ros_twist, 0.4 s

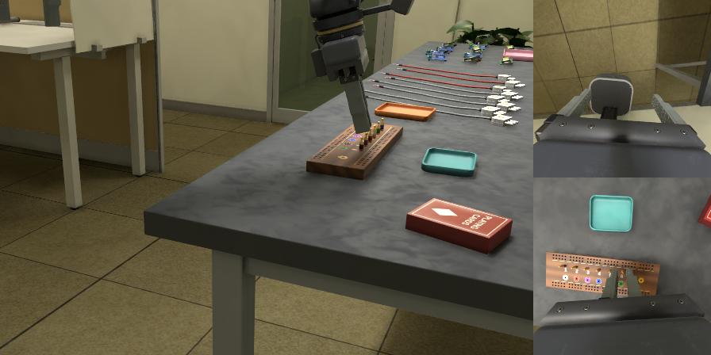R 642 -545 858, 11 -27 -96, -92 -38 0, 15. L 437 -89 986, 0 0 -100, 0 -100 0, 110. Camera -120 -908 1065, 78 53 -33, 57 -82 2

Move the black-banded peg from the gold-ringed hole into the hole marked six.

right_twist: {linear: {x: -0.067, y: 0.030, z: 0.152}, angular: {x: 0.00, y: 0.00, z: 0.00}}
right_gripper: {position: 0.040}
left_twist: {linear: {x: 0.000, y: 0.000, z: 0.000}, angular: {x: 0.00, y: 0.00, z: 0.00}}
left_gripper: {position: 0.110}
